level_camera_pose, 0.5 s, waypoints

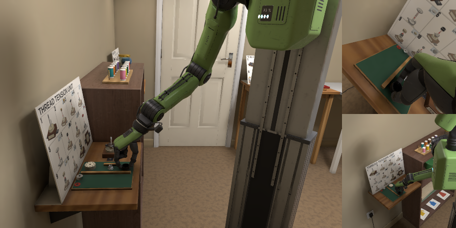R -146 487 795, 0 100 0, -93 0 -36, 12, tips 15 28 124, 15 66 125, 6 44 68, -10 40 60. Base. Camera 516, 1 34 94, 100 -4 0
R463622449500600500407500464012t500500500i500500500m500500500r500500500 B500500500

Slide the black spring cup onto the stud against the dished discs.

R464617449499600501407500464000t501512497i501488497m500500496r500501497
